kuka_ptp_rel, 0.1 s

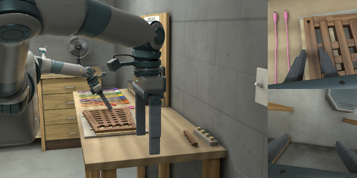R joints -12 121 18 123 -62 78 -142, 429 -422 264, 0 0 -100, 0 100 0, 128. L joints 105 96 -118 78 -77 49 -23, 495 799 47, 50 -1 -86, 0 -100 1, 35. Torso joints 710. Base. Camera 235 -1193 550, 20 96 -19, 98 -21 -1

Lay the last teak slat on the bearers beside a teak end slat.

L: PTP_REL {A1 -0.29, A2 -0.15, A3 1.68, A4 3.48, A5 -4.04, A6 0.65, A7 6.70}
